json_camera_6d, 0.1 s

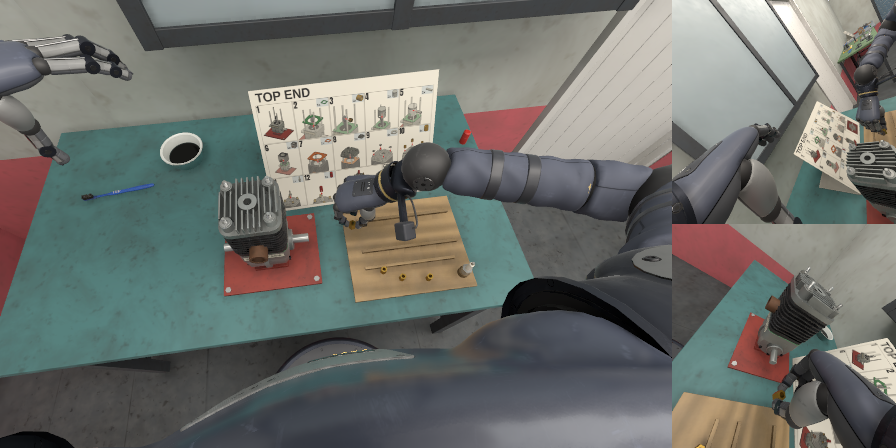R 33 -2 663, 1 45 89, -98 -15 8, 2, tips 15 34 124, 16 58 125, 6 44 66, -10 41 59, -22 40 54. L -317 -141 417, 29 14 95, -63 77 8, 96, tips 15 23 117, 21 -116 117, 4 -117 119, -12 -118 115, -28 -114 94. Base. Head -16 63. Camera 731, 0 -45 -89
{"right": {"position": [0.033, -0.002, 0.663], "rotation": [-0.172, 0.882, -0.439, -0.985, -0.151, 0.084], "gripper": 0.002, "thumb": [0.015, 0.034, 0.124], "index": [0.016, 0.058, 0.125], "middle": [0.006, 0.044, 0.066], "ring": [-0.010, 0.041, 0.059], "little": [-0.022, 0.040, 0.054]}, "left": {"position": [-0.317, -0.141, 0.417], "rotation": [0.718, 0.621, -0.316, -0.631, 0.771, 0.081], "gripper": 0.096, "thumb": [0.015, 0.023, 0.117], "index": [0.021, -0.116, 0.117], "middle": [0.004, -0.117, 0.119], "ring": [-0.012, -0.118, 0.115], "little": [-0.028, -0.114, 0.094]}, "base": [0.000, 0.000, 0.000], "head": [-0.277, 1.102]}

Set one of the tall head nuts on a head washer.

{"right": {"position": [0.006, -0.042, 0.635], "rotation": [-0.077, 0.889, -0.452, -0.997, -0.065, 0.042], "gripper": 0.000, "thumb": [0.016, 0.039, 0.123], "index": [0.016, 0.053, 0.124], "middle": [0.006, 0.044, 0.066], "ring": [-0.010, 0.041, 0.060], "little": [-0.021, 0.040, 0.054]}, "left": {"position": [-0.317, -0.141, 0.417], "rotation": [0.718, 0.621, -0.316, -0.631, 0.771, 0.081], "gripper": 0.096, "thumb": [0.016, 0.023, 0.117], "index": [0.021, -0.116, 0.117], "middle": [0.004, -0.117, 0.119], "ring": [-0.012, -0.118, 0.115], "little": [-0.029, -0.115, 0.095]}, "base": [0.000, 0.000, 0.000], "head": [-0.278, 1.102]}
